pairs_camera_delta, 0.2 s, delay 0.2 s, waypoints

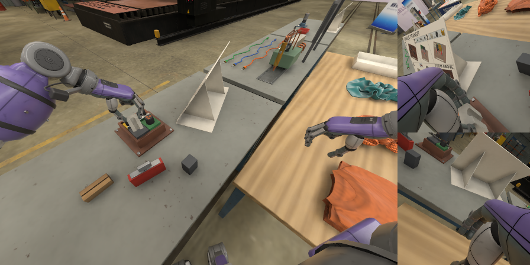R 381 47 414, 0 64 77, -69 -55 46, 47, tips 15 16 124, 24 78 126, 6 78 125, -10 40 66. L -235 -56 464, 0 65 76, -85 40 -34, 32, tips 15 -23 124, 24 -70 125, 6 -70 125, -10 -42 56. Base. Head -19 50. Camera 490, 0 -64 -77

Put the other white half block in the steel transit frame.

R: position x=+0 y=+1 z=+0 rotation rx=-0.1 ry=+0.0 rz=+0.2 grip=+1 thumb thumb_x=+0 thumb_y=-1 thumb_z=+0 index index_x=+0 index_y=+1 index_z=+0 middle middle_x=+0 middle_y=+0 middle_z=+0 ring ring_x=+0 ring_y=+0 ring_z=+0 | L: position x=-12 y=-42 z=+36 rotation rx=+1.0 ry=-4.5 rz=-5.4 grip=-15 thumb thumb_x=+3 thumb_y=-34 thumb_z=-12 index index_x=-2 index_y=+18 index_z=-6 middle middle_x=+0 middle_y=+17 middle_z=-7 ring ring_x=+0 ring_y=+0 ring_z=+0 | base forward=+0 left=+0 turn_left=+0.0 | head pan=+0.1 tilt=-0.2
